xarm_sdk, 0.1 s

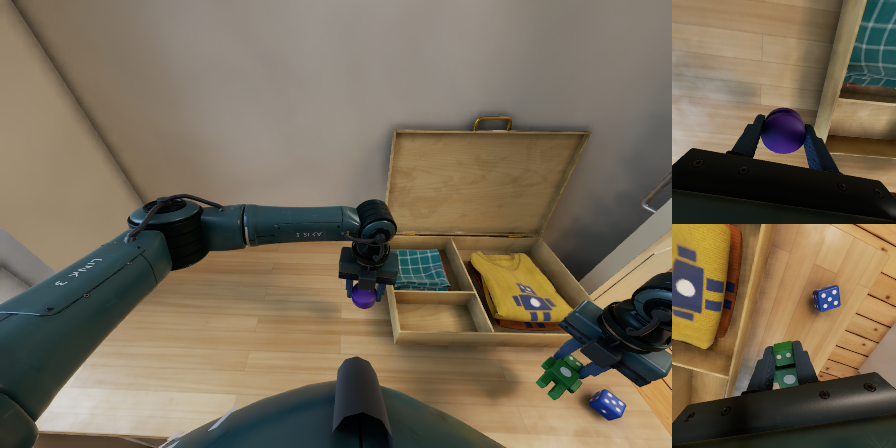R 313 -414 829, 0 0 -100, -81 -58 0, 25. L 426 -35 838, -1 1 -100, -8 -100 -1, 52. Base. Head 4 42. Camera 113 6 1323, 74 5 -67, 7 -100 0
right.set_servo_cartesian([312.8, -414.0, 828.5, 179.9, 0.2, -54.3])
right.set_gripper_position(194)
left.set_servo_cartesian([425.8, -34.8, 838.4, -179.7, 0.4, -4.7])
left.set_gripper_position(405)
base.move(0.0, 0.0, 0.0)
head.move(4.0, 42.0)

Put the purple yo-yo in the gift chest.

right.set_servo_cartesian([318.9, -411.9, 833.5, 179.9, 0.3, -57.7])
right.set_gripper_position(157)
left.set_servo_cartesian([428.7, -67.4, 840.9, -179.8, -0.2, -2.6])
left.set_gripper_position(367)
base.move(0.0, 0.1, 0.0)
head.move(3.9, 42.0)
